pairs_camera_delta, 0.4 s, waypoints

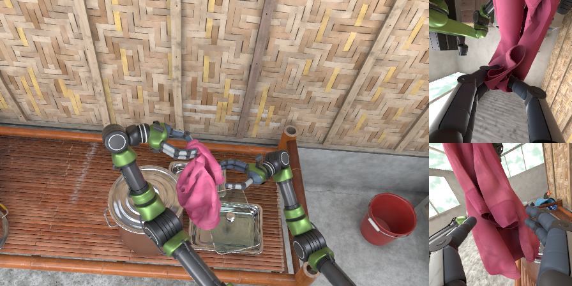R 40 116 1359, -97 3 -23, -21 -61 76, 84, tips 0 -51 146, 12 51 147, -12 50 147. L -67 20 1164, 92 39 -5, 35 -74 58, 0, tips 0 8 145, 12 -8 148, -12 -8 149. Camera 1783, 7 -59 -80

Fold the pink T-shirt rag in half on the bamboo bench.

R: position x=-25 y=-2 z=-4 rotation rx=+0.3 ry=-3.0 rz=-3.5 grip=+1 thumb thumb_x=+0 thumb_y=+0 thumb_z=+0 index index_x=+0 index_y=+0 index_z=+0 middle middle_x=+0 middle_y=+0 middle_z=+0 | L: position x=+0 y=+0 z=+0 thumb thumb_x=+0 thumb_y=-30 thumb_z=-18 index index_x=+0 index_y=+26 index_z=-14 middle middle_x=+0 middle_y=+28 middle_z=-15
